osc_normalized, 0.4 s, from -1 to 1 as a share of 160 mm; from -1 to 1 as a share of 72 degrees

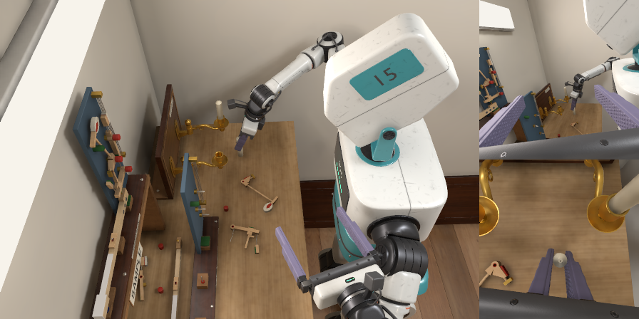R 427 -375 61, 34 -6 -94, -17 -99 0, 20. L 245 212 466, 36 -93 -7, -93 -36 -5, 128. Base. Camera 338 705 1275, 5 -64 -77, -100 -1 -6

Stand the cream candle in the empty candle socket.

[0.072, 0.150, 0.439, 0.001, -0.002, 0.032, 1.00, 0.000, 0.000, 0.000, 0.000, 0.000, 0.000, -1.00, 0.000, 0.000, 0.000]
